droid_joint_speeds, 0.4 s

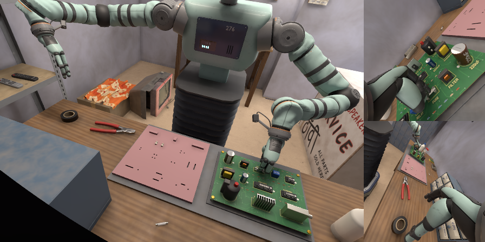R joints 3 80 18 88 144 -102 -31, 399 -501 200, -1 0 -100, 51 86 0, 81, tips 13 -10 103, 18 89 104, 3 90 105. L joints 18 61 -31 128 49 -83 81, 424 261 45, 1 0 -100, -100 1 -1, 0, tips 18 -37 67, 15 -39 104, 6 -37 63. Torso joints 223. Camera 888 86 525, -76 -18 -62, -32 94 11

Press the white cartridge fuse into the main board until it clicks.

[-0.01, 0.00, 0.01, 0.00, 0.00, 0.00, -0.01, 0.00, 0.000, 0.000, 0.000, 0.000, 0.000, 0.000, 0.000, 0.000, 0.000, 0.03, 0.03, 0.03, 0.06, 0.08, -0.08, 0.04, 1.00, 0.000, 0.000, 0.000, -0.001, -0.002, -0.001, 0.000, 0.000, 0.000, 0.000]
